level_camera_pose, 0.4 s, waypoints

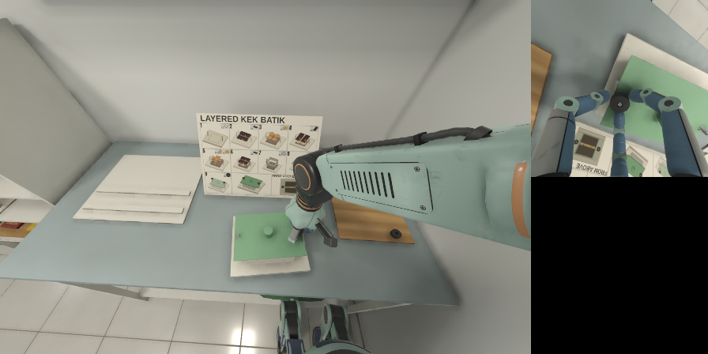R 97 490 215, 0 100 -1, -100 0 5, 34, tips 0 -25 147, 22 12 147, -22 12 147. Base. Camera 1400, 0 76 64, 100 0 0
R524623304500600499400500505034t500500500i500500500m500500500 B500500500

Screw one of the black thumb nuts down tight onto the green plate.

R524623304500600500435500424033
